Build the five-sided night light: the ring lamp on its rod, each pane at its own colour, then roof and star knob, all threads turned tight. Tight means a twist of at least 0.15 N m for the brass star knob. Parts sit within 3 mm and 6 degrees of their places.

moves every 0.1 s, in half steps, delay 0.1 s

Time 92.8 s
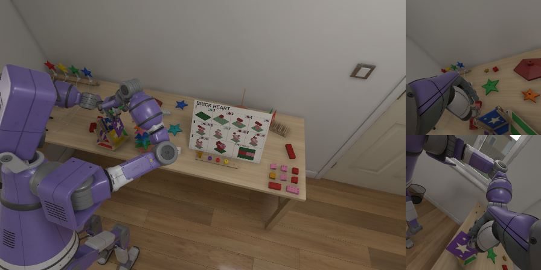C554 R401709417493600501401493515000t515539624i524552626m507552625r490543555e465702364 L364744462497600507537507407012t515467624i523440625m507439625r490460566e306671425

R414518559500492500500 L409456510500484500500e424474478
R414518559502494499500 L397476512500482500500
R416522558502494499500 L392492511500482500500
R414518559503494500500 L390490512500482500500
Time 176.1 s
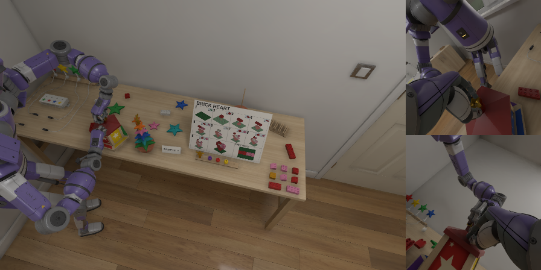C554 R368758434502556583501417556000t515548622i524553626m507554626r490541561e359738309 L369749449500600501566499575019t518471624i524437624m506436624r490458556e328682501

L502500499500556500500
L500500497500556500500e539494469
L500500497501556502500
L502500499501558502500t495475490i498511496
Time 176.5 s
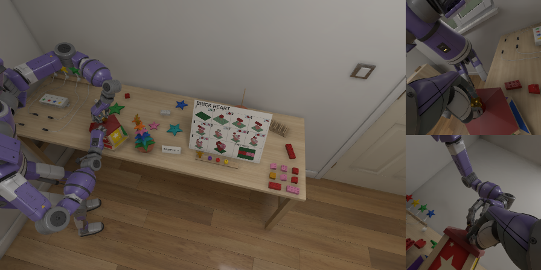C554 R368758434502556583501417556000t515548622i524553626m507554626r490541561e359738309 L369749449500600501590499545019t520470624i524436624m506436624r490457556e335682495

L500500500500552500500
L500500500500530500500t492475490
L501500502500498500500t490475490
hold
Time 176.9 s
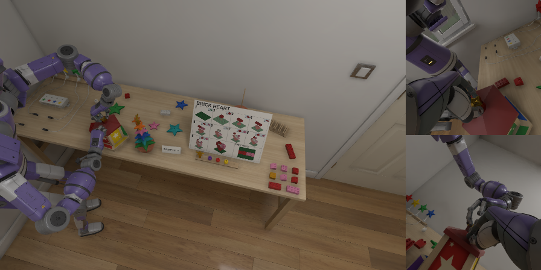C554 R368758434502556583501417556000t515548622i524553626m507554626r490541561e359738309 L369749449500600500597500524018t522470624i523436624m505437624r490457556e338682492

hold
Lt490476490
hold
Lt495479493i499511497m500509497
L500500500t495490497i499505499m500504499
Lt500501500i500499500m500499500
hold
Lt499501500i500498500m500498500
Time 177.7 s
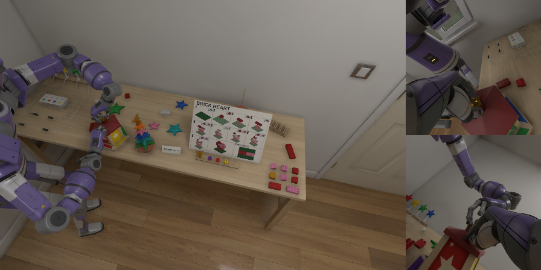C554 R368758434502556583501417556000t515548622i524553626m507554626r490541561e359738309 L369749449500600500596500528022t522472624i524434625m505436625r490457556e337683493

Lt499502500i500498500m500497500
Lt499503500i500496500m500495500
Lt496511500i500490500m501488500r500502504
Lt494512500m501488500r500501505
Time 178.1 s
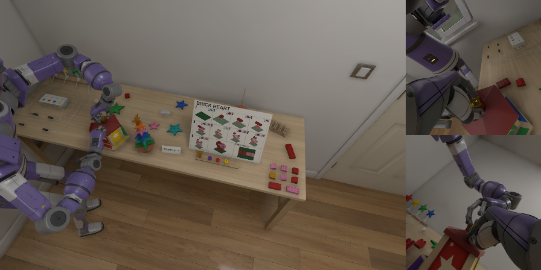C554 R368758434502556583501417556000t515548622i524553626m507554626r490541561e359738309 L369749449500600500596500528031t521476624i524429625m505430625r490457557e338683493

Lt495508500m501493500r500501505
Lr500501505
Li500499501r500501504
Lm500500501r500501504
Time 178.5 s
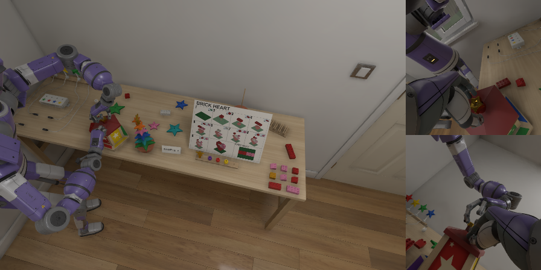C554 R368758434502556583501417556000t515548622i524553626m507554626r490541561e359738309 L369749449500600500596500528046t516484624i524423625m506422625r490459563e338683493

Lt499500500
hold
L501498502
L501496502
hold
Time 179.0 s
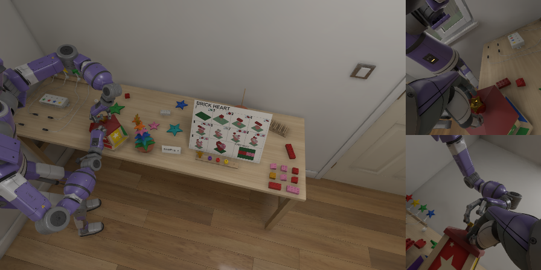C554 R368758434502556583501417556000t515548622i524553626m507554626r490541561e359738309 L369749449500600500596500528046t515484624i524423626m506422626r490459566e338683493

hold
hold
hold
R499488496 L500478500
R500466484t500498501i499496499m499497498r500500501 L500454503
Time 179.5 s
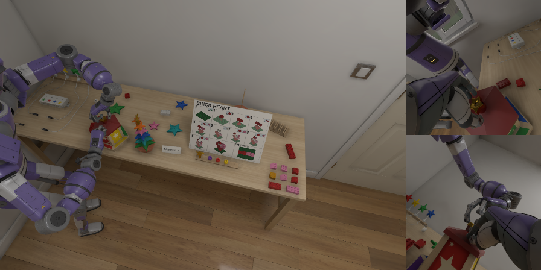C554 R368758434502557582501418557000t515548622i524553626m507553626r490541561e359738309 L369748449500600500596500528046t515484624i524423626m506422626r490459566e337682493

R499448463t500491501i500504500m500505499r500499503 L495432514e486462511
R499452440t500485502i501512501m500512500r500499505 L490426526e475456517
R498462426t500483501i501511500m500512500 L484430541
R499472427i499509500 L481444548
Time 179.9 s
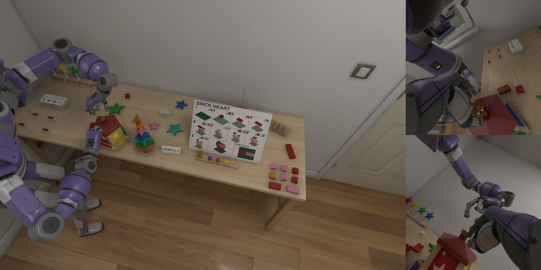C554 R368749425502558582501418558008t515536624i525559626m507560625r490540564e359731301 L368734452501600500596499528046t515484624i524423626m506422626r490459566e334676495

R498480436t500495500i499504499r500500501 L481458550
R497486451 L485470539
R499492470 L493484523
hold
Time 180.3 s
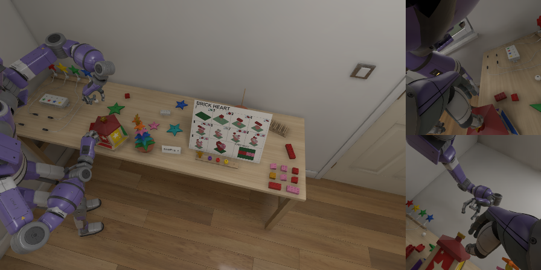C554 R368745412502558582501418558021t515528624i524565625m506565625r490540566e356721289 L364725462501600500596499528046t515484624i524423626m506422626r490459566e327672500

hold
L500500500
hold
hold
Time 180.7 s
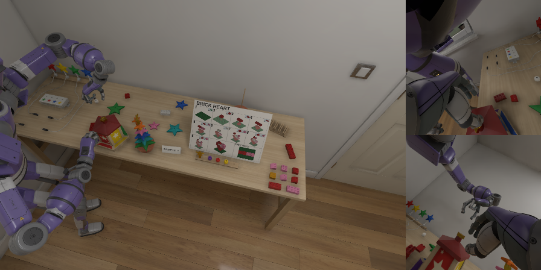C554 R368745412502557582501418557021t515528624i524565625m506565625r490540566e355720288 L364725462500600500596500528046t515484624i524423626m506422626r490459566e327672500

hold
hold
hold
hold
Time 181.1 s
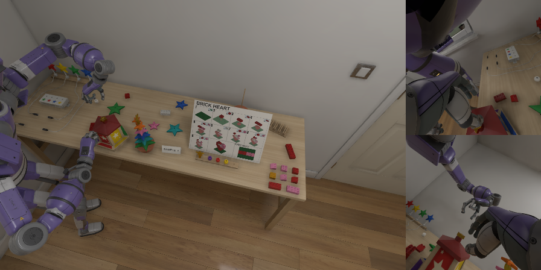C554 R368745412502557582501418557021t515528624i524565625m506565625r490540566e355720288 L364725462500600500596500528046t515484624i524423626m506422626r490459566e327672500

hold
hold
hold
hold
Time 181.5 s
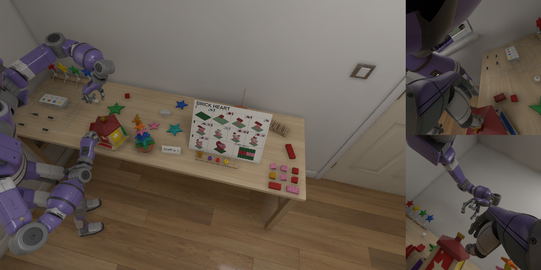C554 R368745412502557582501418557021t515528624i524565625m506565625r490540566e355720288 L364725462500600500596500528046t515484624i524423626m506422626r490459566e327672500

done
